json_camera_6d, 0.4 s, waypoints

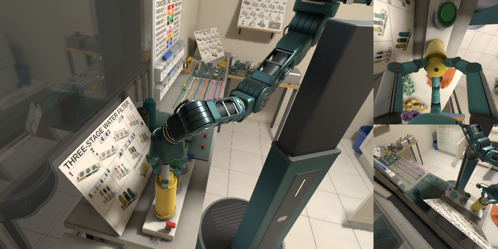R -60 150 647, -8 82 57, 86 35 -38, 43, tips 0 -30 152, 25 14 152, -26 15 152. Base. Camera 697, 9 -82 -56
{"arm": {"position": [-0.060, 0.150, 0.647], "rotation": [0.504, -0.456, 0.733, 0.860, 0.347, -0.376], "gripper": 0.043, "thumb": [0.000, -0.030, 0.152], "index": [0.025, 0.014, 0.152], "middle": [-0.026, 0.015, 0.152]}, "base": [0.000, 0.000, 0.000]}

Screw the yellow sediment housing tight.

{"arm": {"position": [-0.060, 0.149, 0.648], "rotation": [-0.339, -0.559, 0.757, 0.937, -0.129, 0.325], "gripper": 0.039, "thumb": [0.000, -0.027, 0.153], "index": [0.025, 0.015, 0.151], "middle": [-0.024, 0.014, 0.153]}, "base": [0.000, 0.000, 0.000]}
